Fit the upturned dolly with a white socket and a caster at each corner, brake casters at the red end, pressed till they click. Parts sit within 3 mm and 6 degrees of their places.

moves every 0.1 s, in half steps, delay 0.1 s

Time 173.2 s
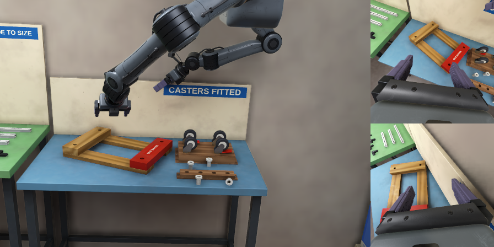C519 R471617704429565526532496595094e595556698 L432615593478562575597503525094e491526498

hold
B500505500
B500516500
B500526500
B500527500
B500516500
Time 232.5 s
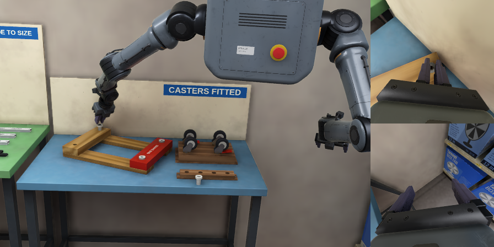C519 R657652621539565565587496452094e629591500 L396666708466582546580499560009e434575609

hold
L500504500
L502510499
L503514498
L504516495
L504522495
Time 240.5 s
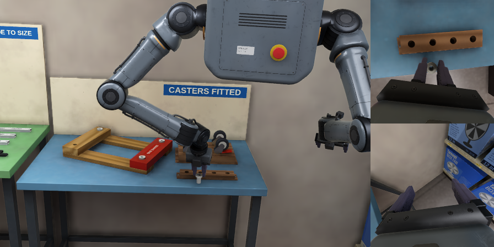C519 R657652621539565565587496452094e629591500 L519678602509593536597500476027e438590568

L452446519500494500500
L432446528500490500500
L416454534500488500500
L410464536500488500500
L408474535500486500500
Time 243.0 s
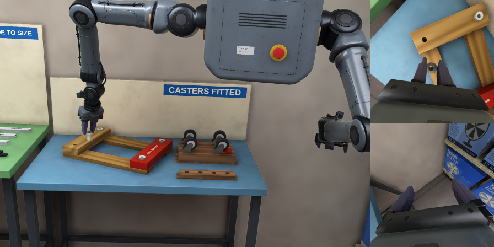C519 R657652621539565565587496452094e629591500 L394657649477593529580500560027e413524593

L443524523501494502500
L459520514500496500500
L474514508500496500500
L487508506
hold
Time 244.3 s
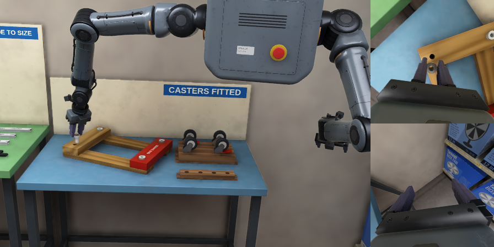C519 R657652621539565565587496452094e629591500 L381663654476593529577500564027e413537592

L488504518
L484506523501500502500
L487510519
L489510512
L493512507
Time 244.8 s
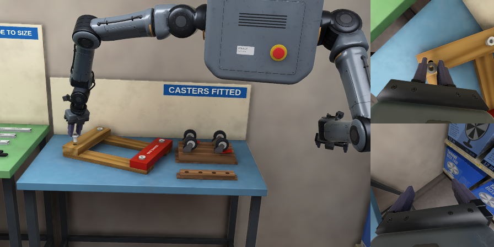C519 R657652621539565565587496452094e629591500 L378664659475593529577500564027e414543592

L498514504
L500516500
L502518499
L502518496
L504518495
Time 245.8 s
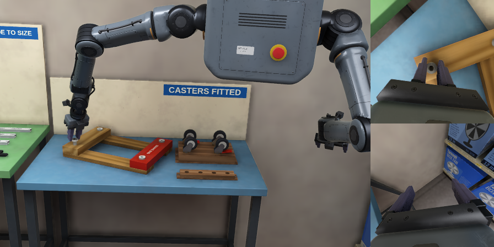C519 R657652621539565565587496452094e629591500 L377670659475592530577500564027e416550593

L503522498
L503528498
L503530498
L505528494
L507524493
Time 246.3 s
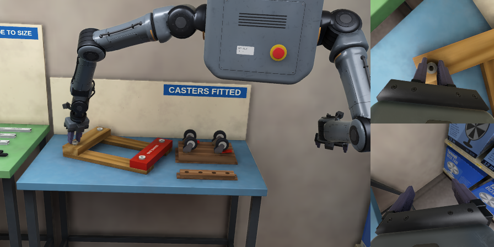C519 R657652621539565565587496452094e629591500 L377674660475592529577500564027e417554593

L507518493
L507516493
L504510495
L502502499
hold
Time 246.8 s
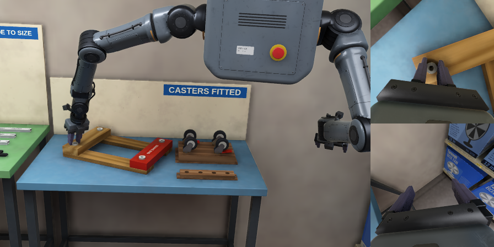C519 R656652621539565565587496452094e629591500 L377675660475592530577500564027e418555593

hold
hold
L502502499499500498540
L502502499499500498540
L502502499500502500540
L502500499500502500540
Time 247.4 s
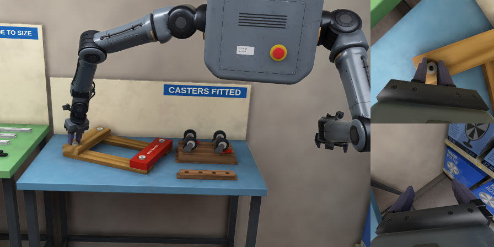C519 R657652621539565565587496452094e629591500 L377675660475592529577500564027e418555593

L500500500500500500540
L500500503500500500537
hold
L500500500
hold
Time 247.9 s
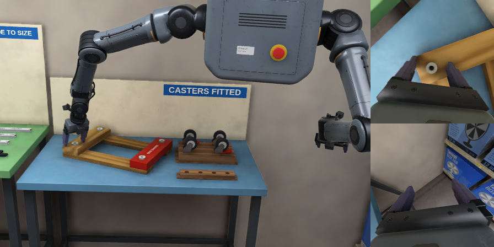C519 R657652621539565565587496452094e629591500 L377675660475592529577500564082e418555593

hold
L500494500
L500482500
L513470501
L539460500500502500500
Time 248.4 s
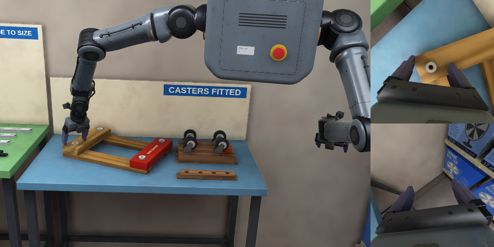C519 R657652621539565565587496452094e629591500 L378672660475592530577500564084e417553593

L568456499500506500500
L588460497501508502500
L601466498503510500500
L605474497502512499500
L607478499503514500500
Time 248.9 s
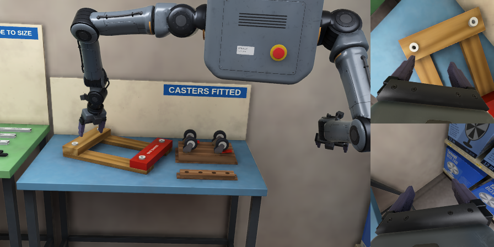C519 R657652621539565565587496452094e629591500 L400661659477592532581500558084e413537592

L609480499503516500500
L609482499503518500500
L608484500504520502500
L608484500504520502500
L609484499503522500500
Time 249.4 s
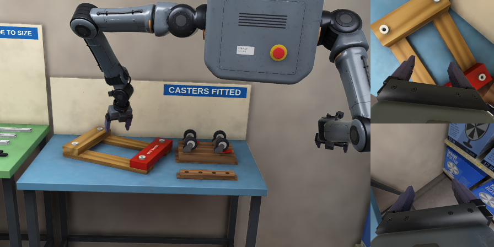C519 R657652621539565565587496452094e629591500 L430656659481590539590500544084e413533593

L608484500503522500500
L607484499504522502500
L609484499504522502500
L609482499504522502500
L609484499503520500500
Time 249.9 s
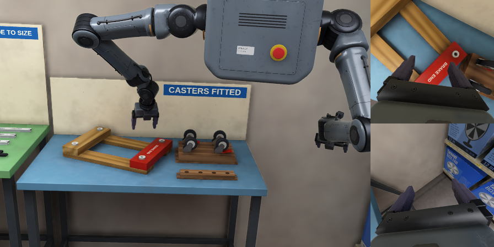C519 R657652621539565565587496452094e629591500 L460651658488589545597501524084e414541593

L608488498503518500500
L609492499503516500500
L609498499503514500500
L607506499503512500500
L603514497503510500500
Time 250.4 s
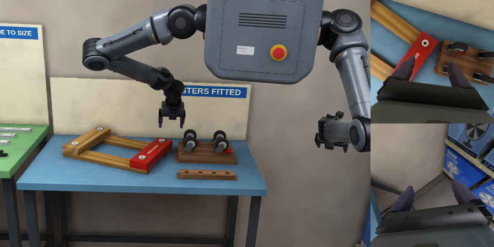C519 R657652621539565565587496452094e629591500 L490649658495587549600501508084e420561594

L588520497501508502500
L569522498
L550520499500504500500
L532516500
L514508500502502499500
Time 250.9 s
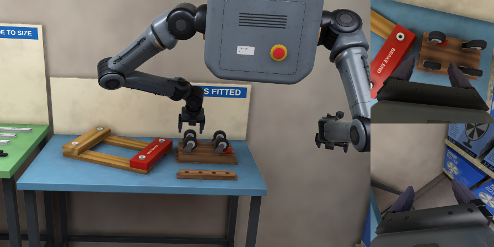C519 R657652621539565565587496452094e629591500 L510655657497587549600503502084e432579597

hold
hold
L500500500
hold
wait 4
L500510500
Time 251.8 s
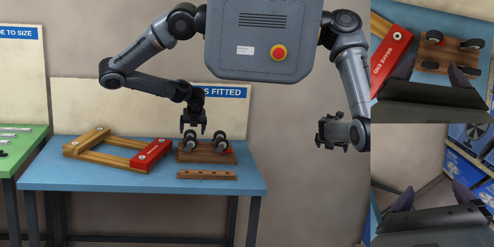C519 R657652621539565565587496452094e629591500 L511655657497586550600502502084e433579599

L498522501
L496536501
L497548500
L499552498
L500548500
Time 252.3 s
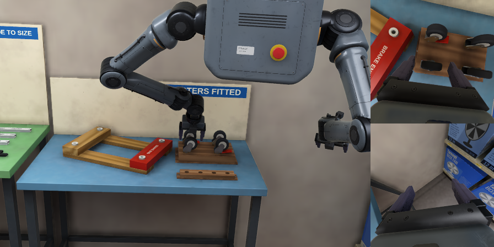C519 R657652621539565565587496452094e629591500 L511664657497587550600502502084e434579602

L498534501
L500520500
hold
hold
hold
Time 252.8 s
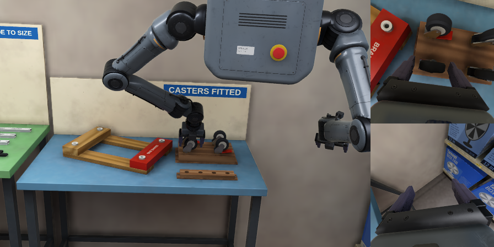C519 R657652621539565565587496452094e629591500 L511671658497586550600502502084e436581603

L500500500498500501460
L500500500498500501460
L500500500500500500460
hold
hold
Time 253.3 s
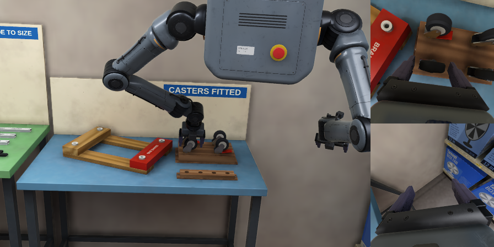C519 R657652621539565565587496452094e629591500 L510671657497587550600502502079e437581603

L500500500500500500460
L500500500500500500460
L500500500500500500490
L500500500500500500490
L500490500500500500490
L500476500
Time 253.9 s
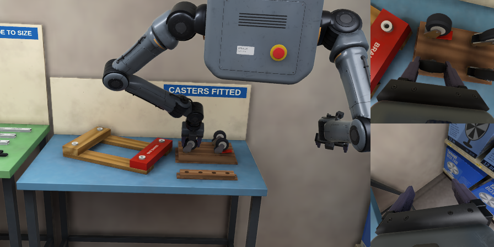C519 R657652621539565565587496452094e629591500 L510671657497587550600502502059e436581603

L498456501
L493444500
L466444500500496500500
L431452499500492500500
L410462500500492500500
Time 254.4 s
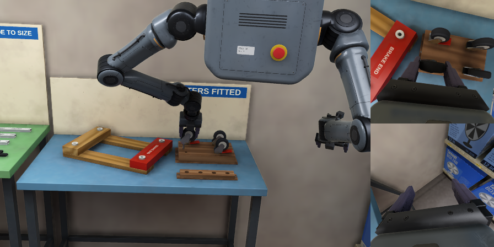C519 R657652621539565565588496452094e629591500 L505658657496587550600502504059e431577600

L398470501500490500500
L395478500500486500500
L392486500500484500500
L392490500500484500500
L392492500500480500500
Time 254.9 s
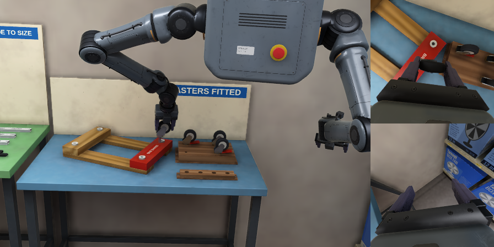C519 R657652621539565565588496452094e629591500 L477652657491587549599502516059e418555595

L391492498503478500500
L391492498503478500500
L391494498500476500500
L390494499500474500500
L391492498500476500500
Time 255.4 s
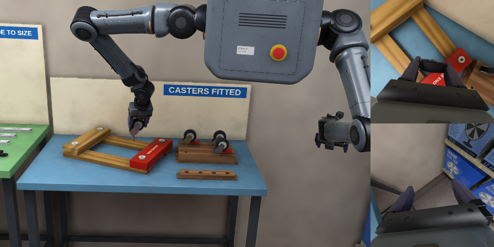C519 R657652621539565565588496452094e629591500 L447650657481586546593501537059e413535593

L390492496500478500500
L391494498500478500500
L391496498500480500500
L393498497500482500500
L394502498500486500500
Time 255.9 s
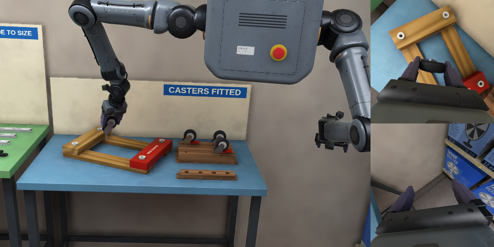C519 R657652621539565565588496452094e629591500 L416649656472587541583501555059e413523592

L398506498500488500500
L403508497501490502500
L420510497501492502500
L440512498500494500500
L461510500
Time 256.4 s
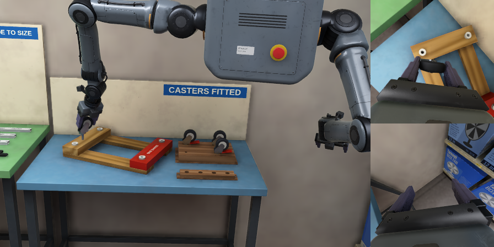C519 R657652621539565565588496452094e629591500 L391651655468586539578500563059e413523592

L476506500
hold
L496500501
hold
L500498500
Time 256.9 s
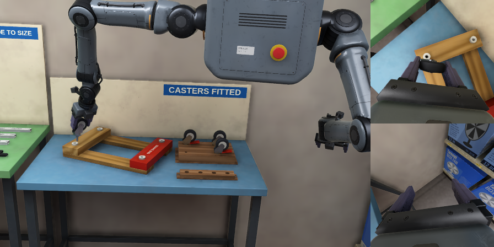C519 R657652621539565565587496452094e629591500 L386653656468587538577500564059e413525592

hold
hold
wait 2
L496500505
L492502513500498500500
L487504519
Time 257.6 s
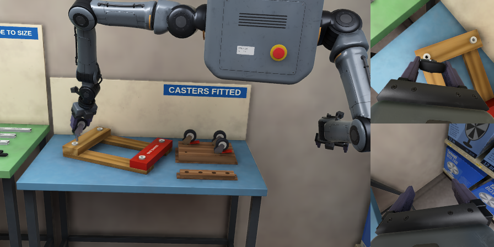C519 R657652621539565565587496452094e629591500 L386653656468587538577500564059e413526592

L483506524
L483508521
L489510515
L494510509
L498512504
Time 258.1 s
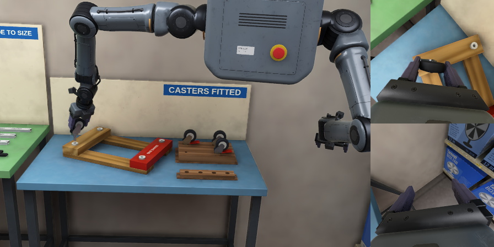C519 R657652621539565565587496452094e629591500 L382655661468587538577500564059e413532592

L498514501
L500516500
L500518500
L500522500
L502526499
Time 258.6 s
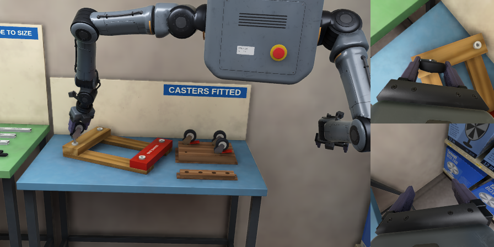C519 R657652621539565565587496452094e629591500 L382660662468587538577500564059e413537592

L500524500
L502520499
L500516497
L504516495
L507516493
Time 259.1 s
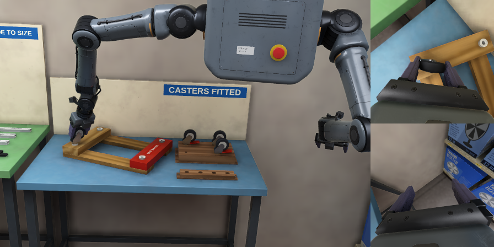C519 R657652621539565565587496452094e629591500 L382665662467586538576500564059e414543592

L506516491
L508518490
hold
hold
L505510494
L500502497
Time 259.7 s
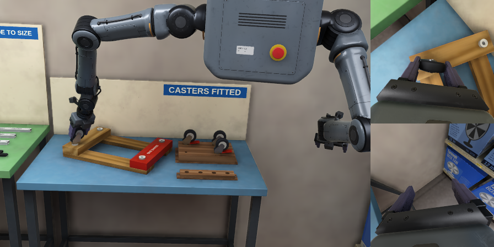C519 R656652621539565565587496452094e629591500 L382666662467586539576501564059e414543592

L500496500
L497492502
hold
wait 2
L497492502502500499524
hold
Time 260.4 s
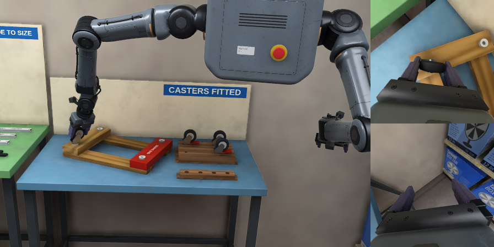C519 R657652621539565565587496452094e629591500 L382666662467587538576500564059e414543592

hold
hold
hold
hold
L503498498
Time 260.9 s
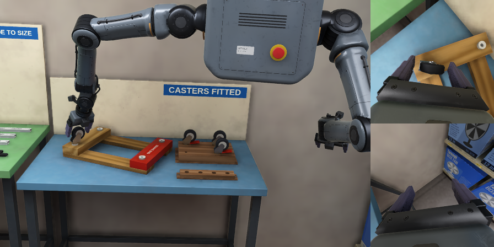C519 R657652621539565565587496452094e629591500 L381664662467586539576500565083e414542592

L500486500
L500470500
L502456499
L500446500
L504442502
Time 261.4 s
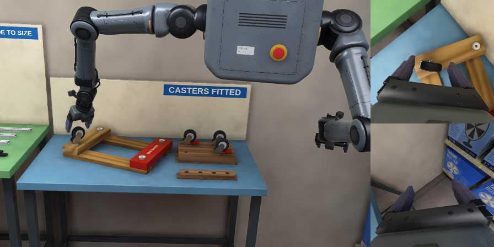C519 R657652621539565565587496452094e629591500 L381657662468586539576500564083e413536592

L525446504500504500500
L557456509500506500500
L584470512497508500500
L596480516497508500500
L599490516499510498500
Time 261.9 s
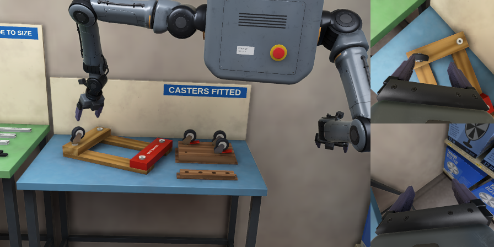C519 R657652621539565565587496452094e629591500 L395645664469587539579500561083e413522593

L601498515499512498500
L602502517498514501500
L603504518498516501500
L604506515497518500500
L604506515497520500500
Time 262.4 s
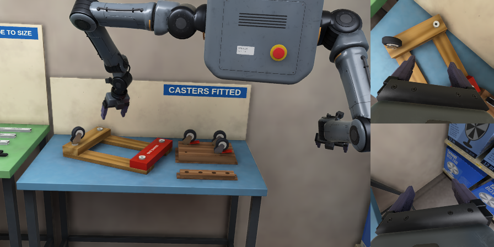C519 R657652621539565565587496452094e629591500 L424644668475587542587501550083e413527593

L602506517497522500500
L601506515497522500500
L602506517497522500500
L604508515497522500500
L604506515499520498500
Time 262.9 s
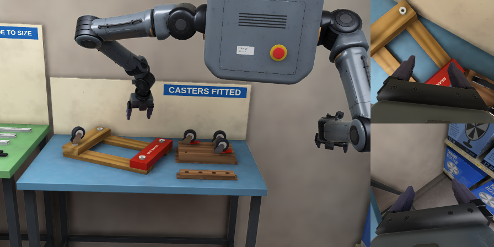C519 R657652621539565565587496452094e629591500 L452646673484588544595502531083e415542595

L604506515499520498500
L601508515497518500500e533568530
L601510515497516500500
L602512517498514501500
L602516514498514501500
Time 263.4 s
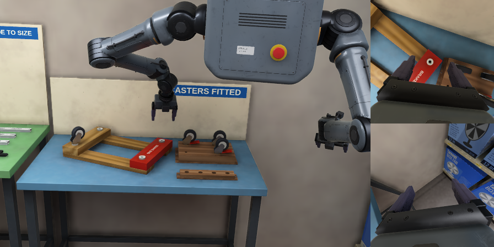C519 R657652621539565565587496452094e629591500 L480648677492589544599502514083e423562602

L597518513499512498500
L590520513499508498500
L578520511500506500500
L565518509500506500500
L545516505
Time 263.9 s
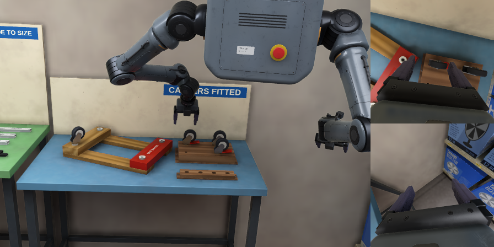C519 R657652621539565565587496452094e629591500 L505653680496590544600502504083e439579611

L525510504500502500500
L514506502
hold
hold
L500500500
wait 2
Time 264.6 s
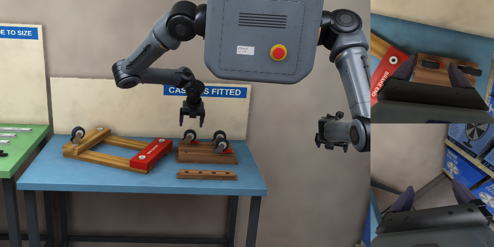C519 R657652621539565565587496452094e629591500 L510655681496590544600502503083e444582614

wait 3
L500508500
L499520498
L499538498498502501500
L497550500
L498550501
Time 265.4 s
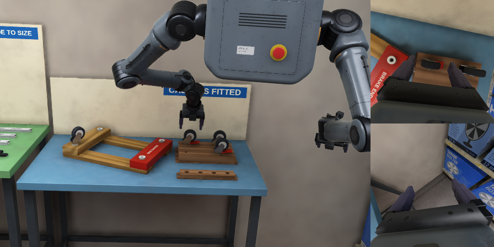C519 R657652621539565565587496452094e629591500 L510660681496590544600503503083e444582614

L499546498
L499534498
L500520500
hold
L500502500
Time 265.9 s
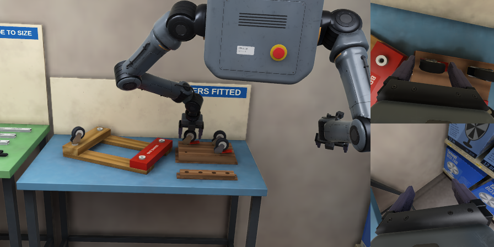C519 R657652621539565565587496452094e629591500 L510671681496590543600503502083e445584614

hold
hold
L500500500500500500460
L500500500500500500460
L500500500500500500460
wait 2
L500500500500500500460
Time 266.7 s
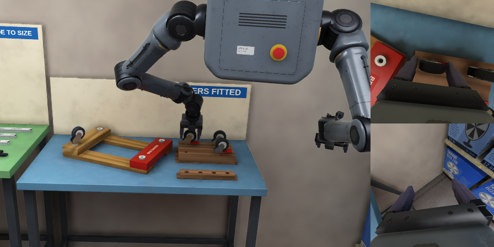C519 R657652621539565565587496452094e629591500 L510671681496590544600503502064e445584614

L500500500500500500460
L500500500500500500490
L500498500500500500490
L500490500500500500490
L498476501
L498460501
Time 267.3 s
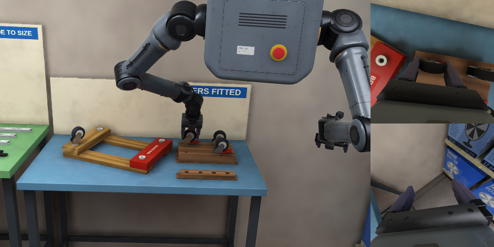C519 R657652621539565565587496452094e629591500 L510670681496590543600503502059e445584614

L496446498
L482442478500496500500
L465448456500490500500
L448458436500484500500
L441466426500480500500
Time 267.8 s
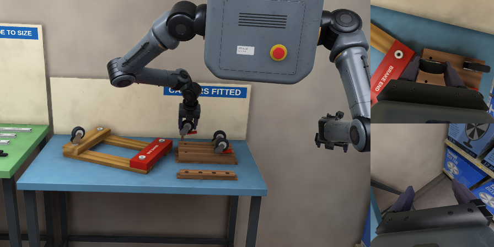C519 R657652621539565565588496452094e629591500 L505656674495590544600502507059e440580610

L438476421500474500500
L437484420500470497500
L436488418500466497500
L434492419500466500500
L437498420500466500500
